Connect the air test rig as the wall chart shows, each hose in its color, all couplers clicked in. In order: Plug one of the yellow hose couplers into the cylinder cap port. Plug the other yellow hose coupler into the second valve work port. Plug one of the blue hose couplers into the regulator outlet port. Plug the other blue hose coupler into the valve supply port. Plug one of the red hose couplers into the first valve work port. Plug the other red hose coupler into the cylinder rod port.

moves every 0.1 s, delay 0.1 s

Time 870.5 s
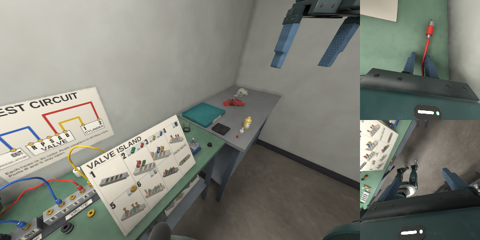C534 R565512322500600500599500513110e602485262 L320645286465592484457499590024e367558236

L490499491496514509505
L488499492496512509500
L487499492497509509500
L486500494498504508500
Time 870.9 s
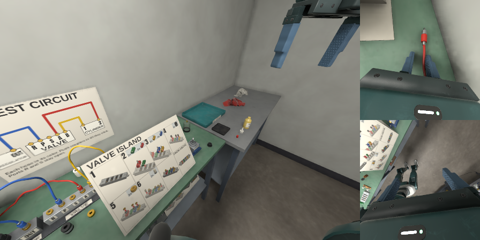C534 R565512322500600500599500513110e602485262 L316645283450586487476500597029e366556232

L486500495498500508500
L488500496498496507500
L490499497498493506500
L492499498499492504500
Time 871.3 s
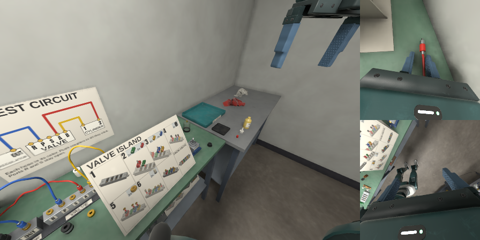C534 R565512322500600500599500513110e602485262 L310645280441579483474501597029e366557233

L495500499499493502500
L497500499499495502500
L499500500500497501500
L499500500500498500500
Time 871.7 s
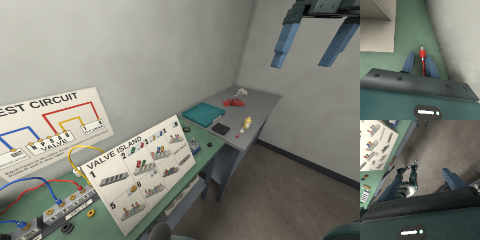C534 R565512322500600500599500513110e602485262 L308645280440577477465501594029e367560236

hold
L500500500
hold
hold
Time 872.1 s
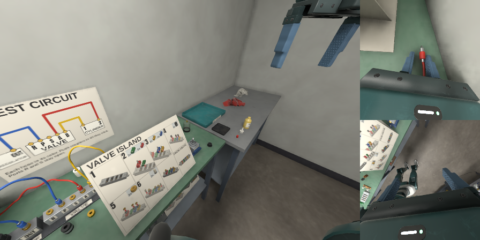C534 R565512322500600500599500513110e602485262 L308645280441577476464501593029e367560237

hold
L498500500500497502497
L496500500499495504500
L495501500498494505497
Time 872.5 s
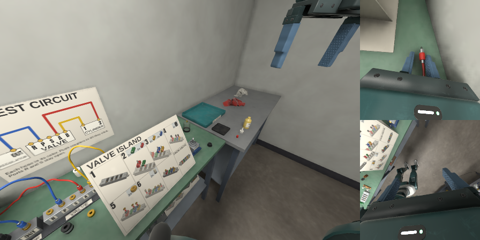C534 R565512322500600500599500513110e602485262 L307645280440576474461500592029e367561238

L495503499498495504500
L497503500499497502497
L497504499500498501474
hold
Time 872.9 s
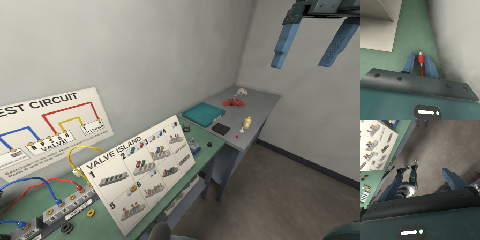C534 R565512322499600500599501513110e602485262 L305645280438572469455500589023e368564242

L498505499
hold
hold
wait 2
L500499500
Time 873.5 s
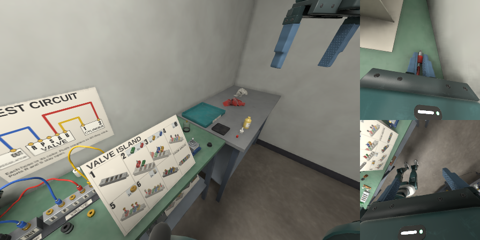C534 R565512322499600500599501513110e602485262 L305645280438572469455500589014e368564242

L503492501501501500500
L506482502502501499500
L510476504503502497500
L513473507505503495500
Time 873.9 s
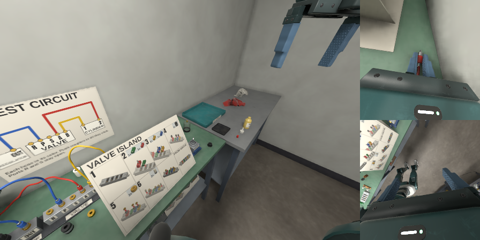C534 R565512322500600500599500513110e602485262 L307641280438573470456499590014e368561239

L515473510507504493500
L518476514510504489500
L521481518512505486500
L523485522514506484500
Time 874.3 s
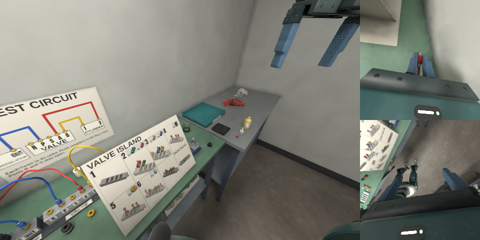C534 R565512322500600500599500513110e602485262 L314630285446582482460493591014e365552230

L525489525515506482500
L526490526516506481500
L526489526517506481500
L526488526517506481500
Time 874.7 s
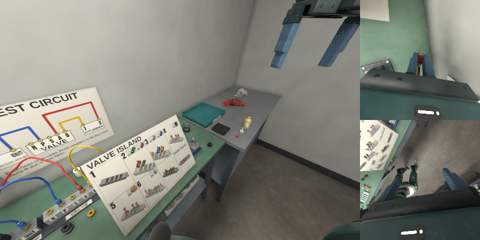C534 R565512322500600500599500513110e602485262 L325624295469595507466482592014e365547224

L526488525516507481500
L526488525517507481500
L526487525517506481500
L527487525516506481500
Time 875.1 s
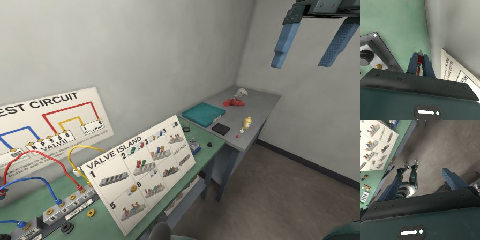C534 R565512322500600500599500513110e602485262 L337619307499594533468468589014e365545222

L529487526514506482500
L532488528511505484500
L536490531509505486500
L540493534505505488500
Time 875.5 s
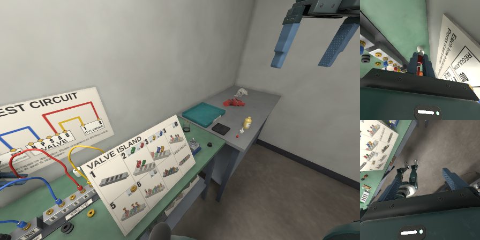C534 R565512322500600500599500513110e602485262 L352612320529580552465458584014e365548226

L543494535502505490500e501511526
L545495536500505491500
L546495537500505492500
L546497535499505492500
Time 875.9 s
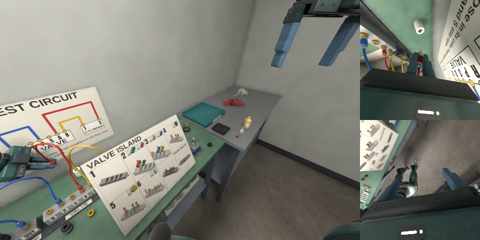C534 R565512322500600500599500513110e602485262 L368610334543574552465460585014e366552236

L547497534498506493500
L549500529495508495500
L551502524493510497500
L553505517491513498500
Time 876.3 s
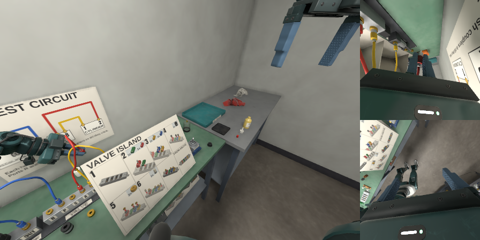C534 R565512322500600500599500513110e602485262 L390609349556571544471468590014e370557252

L555508512489516500500
L554511508488517501500
L551513505487517502500
L544515503488514502500
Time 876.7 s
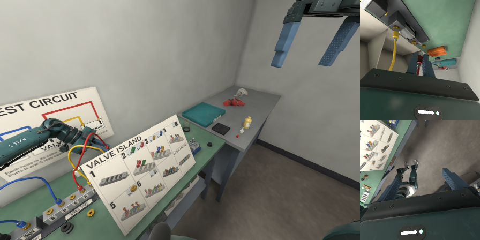C534 R565512322500600500599500513110e602485262 L414612355564575518492483598014e381560271

L536517501491511502500
L525518499493508502500
L516516498495505501500
L509512498497503501500
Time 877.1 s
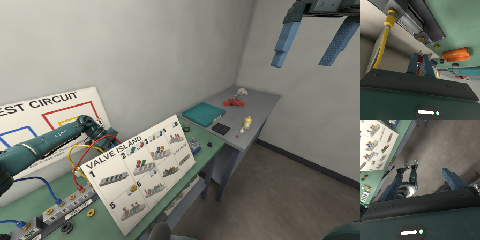C534 R565512322500600500599500513110e602485262 L431620355562578493511500599014e396563286

L504508498
hold
L500501500
L500500500
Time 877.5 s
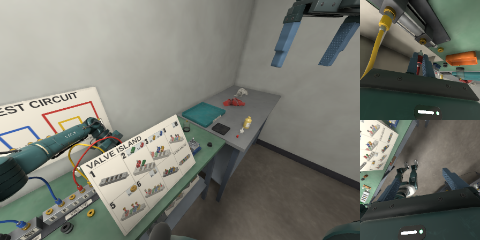C534 R565512322500600500599500513110e602485262 L433623355561578490513502599014e397564287

hold
hold
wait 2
L500501500499500500500
L499503500
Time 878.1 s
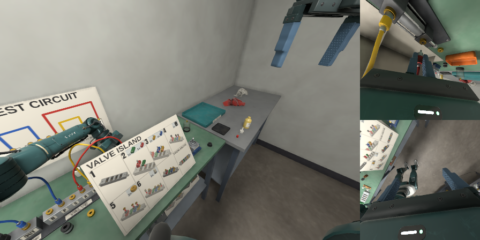C534 R565512322500600500599500513110e602485262 L433623355562578491513502599014e397564287

L499505501
L500505501
L500504500
L500504500
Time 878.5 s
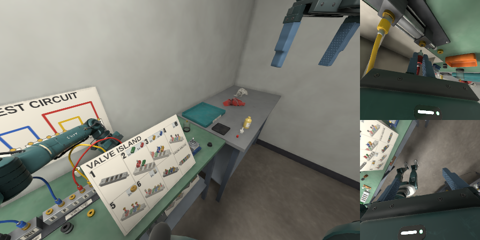C534 R565512322500600500599500513110e602485262 L432625355562578490513503599014e399565288

hold
hold
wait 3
L500502500500500499500
L501504500
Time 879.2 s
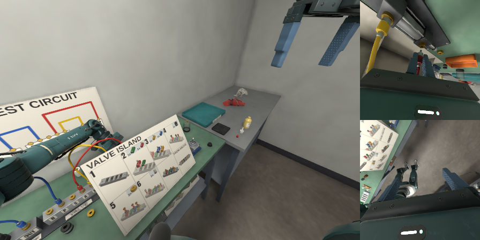C534 R565512322500600500599500513110e602485262 L432626355562578490513502599014e399565288

L501505500
L500505500
L500506500
L500506500
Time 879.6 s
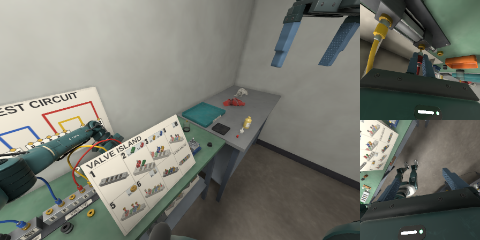C534 R565512322500600500599500513110e602485262 L433628355562578490513502599014e400566288

L499507500
L500509499500500501500
L500508499
hold
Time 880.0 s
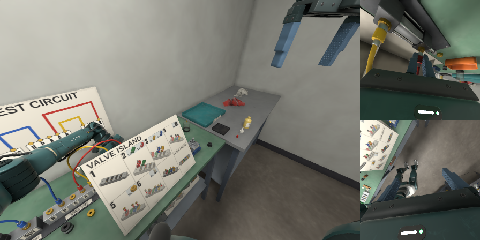C533 R565512322500600500599500513110e602485262 L432630355562578490513502599014e401567289

hold
L499510498
L498513498499500502500
L498515497
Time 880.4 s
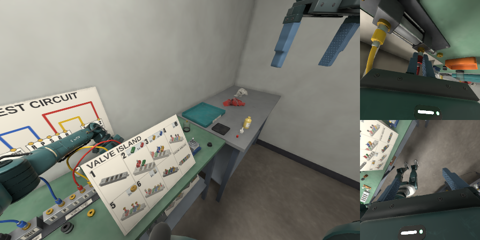C533 R565512322500600500599500513110e602485262 L432630355563577491513501599014e401568289

L498517497
hold
L498512498
L499507499
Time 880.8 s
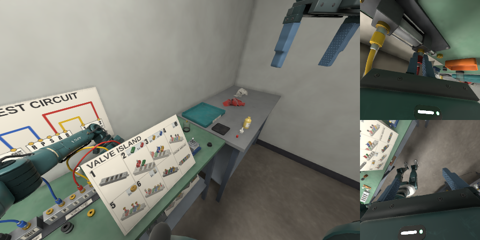C533 R565512322499600500599500513110e602485263 L432631356563577491513501599014e402568289

L500502500499500501500
L500499500500500500500
L500498500
L500497501
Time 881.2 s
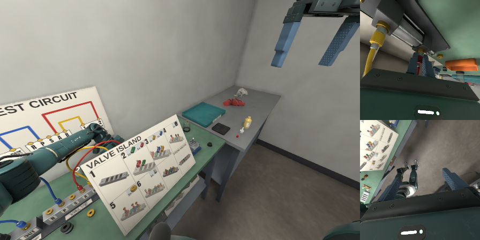C534 R565512322500600500599500513110e602485262 L432631355562578490513502599014e402568288

hold
hold
L500497501500500499511
hold
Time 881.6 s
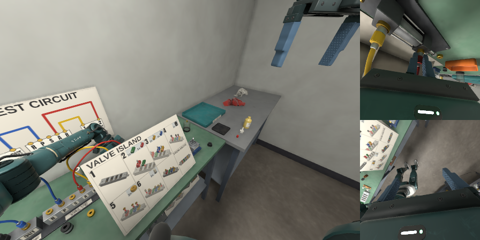C534 R565512322500600500599500513110e602485262 L432631355562578490513502599014e402568288

hold
L500501499
L498501499500500501500
L495499500501500502500
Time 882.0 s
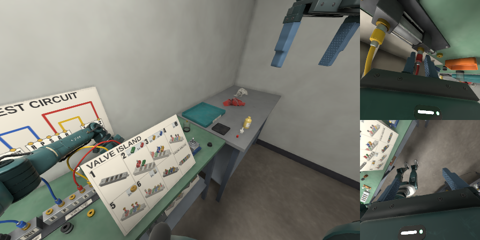C534 R565512322500600500599500513110e602485262 L432630355562578490513502599025e402567288

L490493502501499503500
L485486503502498505500
L482477504503497507540
L480467505503497508540
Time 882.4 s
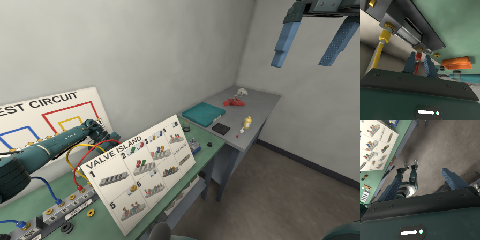C534 R565512322500600500599500513110e602485262 L427626356557582493511500599025e398565287

L482457506503499509540
L486451505502500510532
L489447504502500510500e493467501
L491444504502501510500e497466501
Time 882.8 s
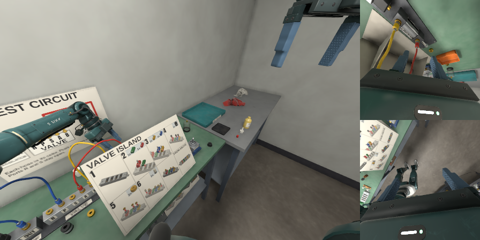C534 R565512322500600500599500513110e602485262 L420606358545589498509497600060e392554285

L492442504501501510500e503467504
L493443505501501509500e507467505
L493445504501503510500
L491448502501505512500
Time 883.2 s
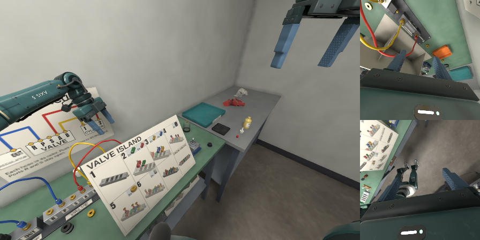C534 R565512322500600500599500513110e602485262 L416578360529596500512497599070e393535287

L490455501502509514500
L488463499503513516500
L488471498503516517500
L488478497503518518500
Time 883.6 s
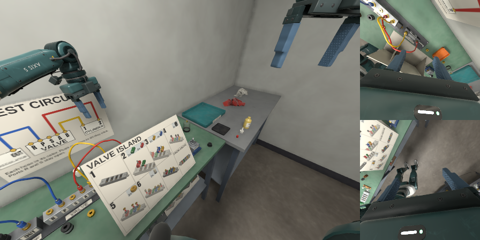C534 R565512322500600500599500513110e602485262 L411561360509600500528497596070e398526288

L490484497502516515500
L493489498501512511500
L497494500501508507500
hold
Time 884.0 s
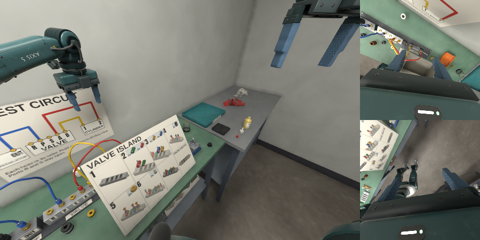C534 R565512322500600500599500513110e602485262 L408555359488599504549502587070e399520287

L500500500
hold
hold
hold
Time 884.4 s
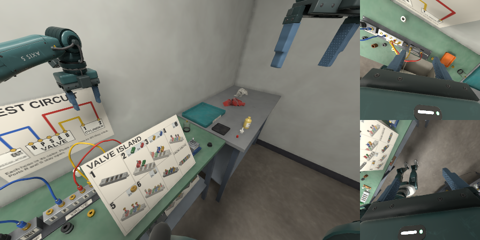C534 R565512322500600500599500513110e602485262 L408555359488599504549503587070e399520287

hold
hold
hold
hold
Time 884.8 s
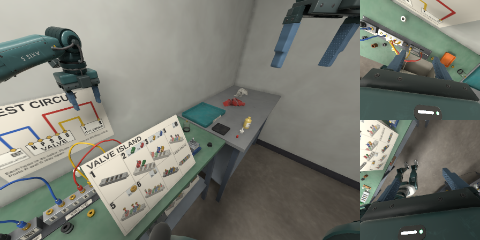C534 R565512322500600500599500513110e602485262 L408555359488599504549503587070e399520287

done
